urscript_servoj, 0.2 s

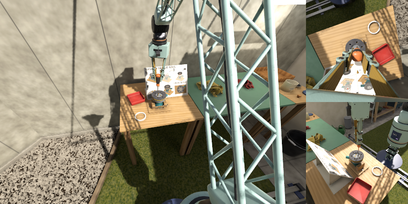R joints -1 33 93 0 55 -154, 828 9 311, -1 0 -100, 44 90 0, 31. Torso joints 162. Base. Camera 62 194 778, 73 -14 -67, -19 -98 0
servoj([-0.0110, 0.5810, 1.6155, 0.0007, 0.9568, -2.6795])
rq_move(210)
set_torso([0.162])
set_base([0.000, 0.000, 0.0000])

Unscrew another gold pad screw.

servoj([-0.0128, 0.5742, 1.6188, -0.0025, 0.9516, -2.8417])
rq_move(223)
set_base([0.000, 0.000, 0.0002])
